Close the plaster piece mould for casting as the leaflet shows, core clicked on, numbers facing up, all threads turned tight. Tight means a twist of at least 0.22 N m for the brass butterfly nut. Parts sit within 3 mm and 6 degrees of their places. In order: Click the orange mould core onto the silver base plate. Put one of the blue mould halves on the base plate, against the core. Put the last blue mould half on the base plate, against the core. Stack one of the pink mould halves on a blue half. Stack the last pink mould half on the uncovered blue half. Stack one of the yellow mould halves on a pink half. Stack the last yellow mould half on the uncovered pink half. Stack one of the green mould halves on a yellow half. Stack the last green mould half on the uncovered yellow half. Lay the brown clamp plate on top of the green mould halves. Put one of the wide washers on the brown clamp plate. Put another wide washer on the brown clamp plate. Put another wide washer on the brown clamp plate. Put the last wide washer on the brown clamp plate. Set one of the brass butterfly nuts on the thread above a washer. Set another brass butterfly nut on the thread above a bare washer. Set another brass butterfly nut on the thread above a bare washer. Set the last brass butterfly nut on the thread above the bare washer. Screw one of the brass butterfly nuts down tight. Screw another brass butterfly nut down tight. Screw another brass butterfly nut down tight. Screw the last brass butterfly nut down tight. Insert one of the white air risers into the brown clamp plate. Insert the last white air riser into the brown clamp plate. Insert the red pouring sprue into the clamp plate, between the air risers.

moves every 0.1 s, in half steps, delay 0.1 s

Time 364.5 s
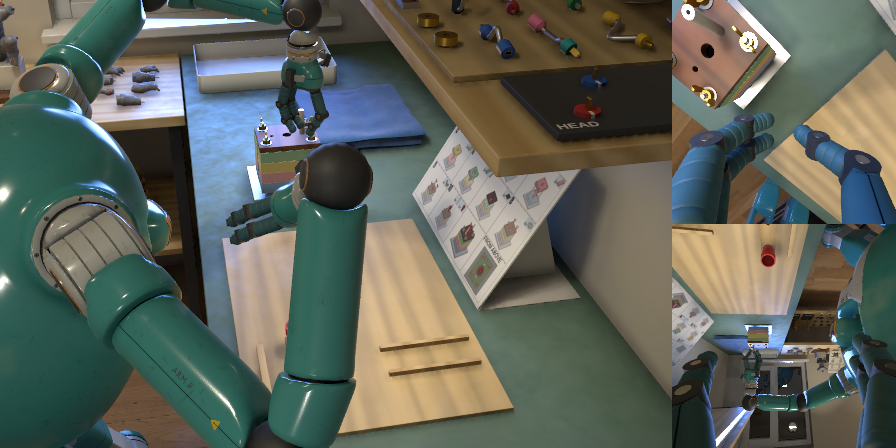C531 R486637480474564573406500467126t500425646i512574647m488574647e488664403 L485669618499600508574506433019t500518645i512483647m488483647e414603634

L502506392496530502500
L502506392498530501500
L503506389498530501500
L503506389498530501500e551488463
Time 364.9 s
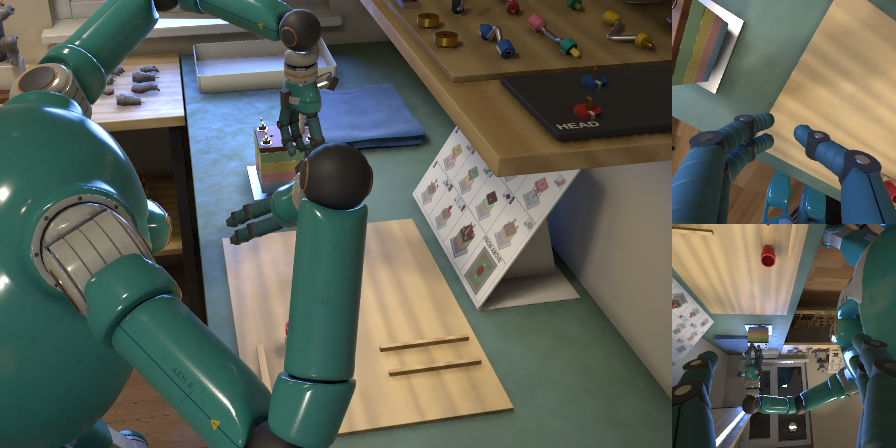C531 R486637480474564572406500467126t500425646i512574647m488574647e488664403 L486670593500600507557506418019t500518645i512483647m488483647e423602629

L503504394498530501500e551486459
L502504392498530501500e552490456
L502504401498526501500
L503504416498522501500
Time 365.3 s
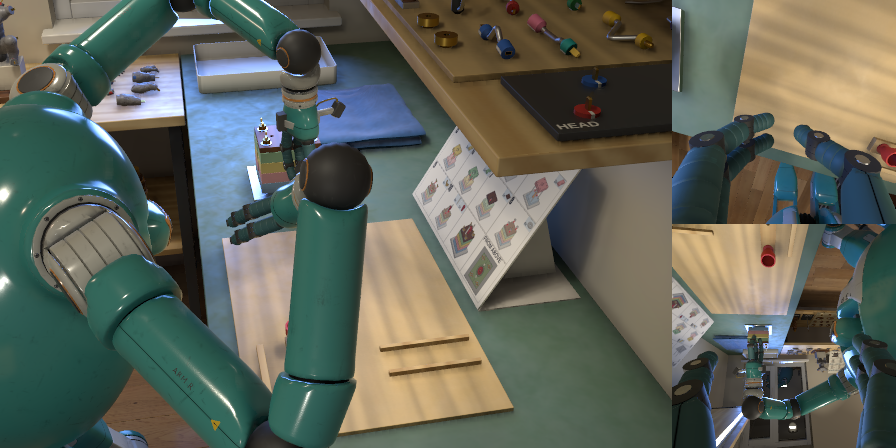C531 R486637480474564572406500467126t500425646i512574647m488574647e488664403 L486671570500600507538506408019t500518645i512483647m488483647e435600619

L503502438498518501500
L501504462498512501500
L500502482
hold
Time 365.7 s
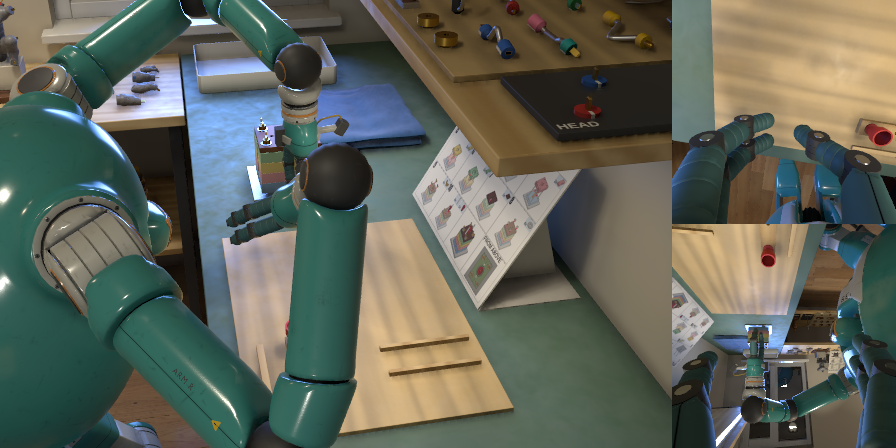C531 R486637480474564572406500467126t500425646i512574647m488574647e488664403 L487672560500600506529506404019t500518645i512483647m488483647e440600614

hold
hold
B499497500
B497489500
B496481500
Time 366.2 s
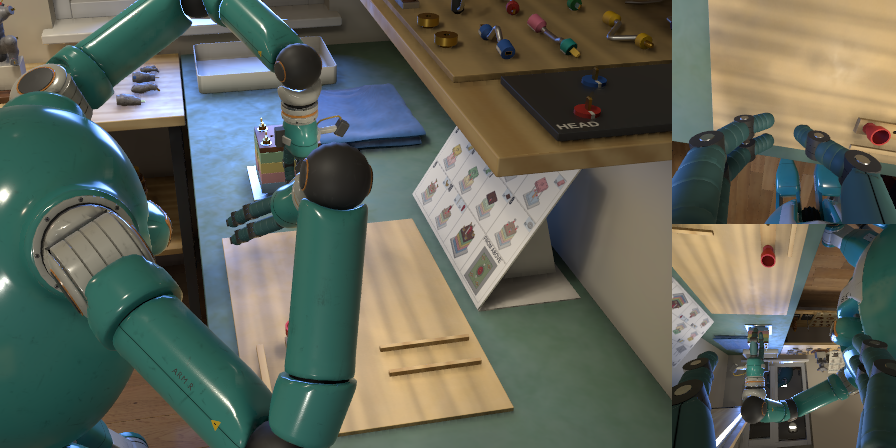C531 R487637479474564572406500467126t500425646i512574647m488574647e488664401 L487672559500600505529505404019t500518645i512483647m488483647e440600612

B495477500
B495477500
B496482500
B497491500
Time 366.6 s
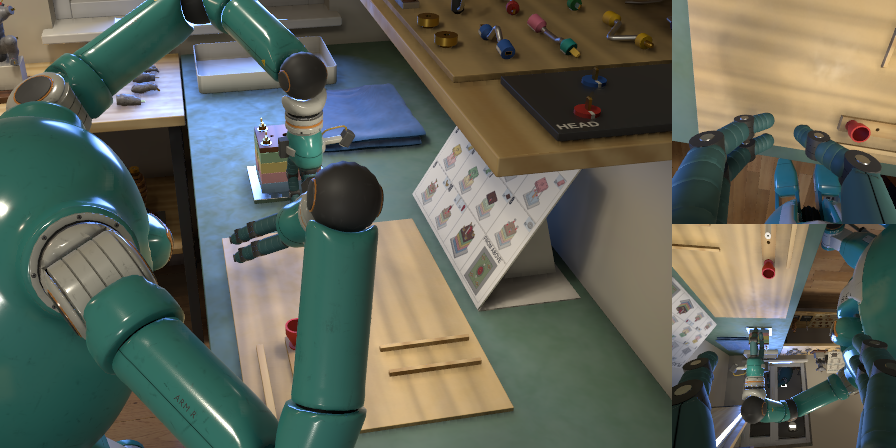C531 R489637468474564573406500467126t500425646i512574647m488574647e491664391 L489672548500600506529506404019t500518645i512483647m488483647e442600603

hold
hold
hold
hold
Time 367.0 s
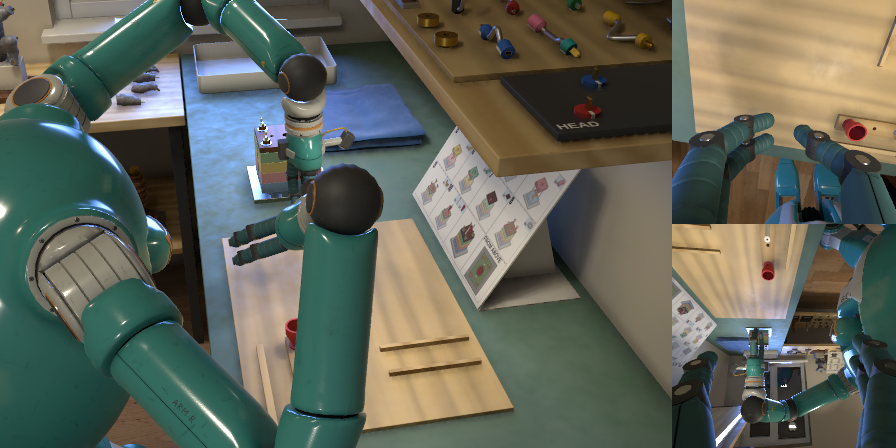C531 R489637468474564572406500467126t500425646i512574647m488574647e490664391 L489672549500600506529505404019t500518645i512483647m488483647e442600603

hold
hold
hold
L501502488500504500500
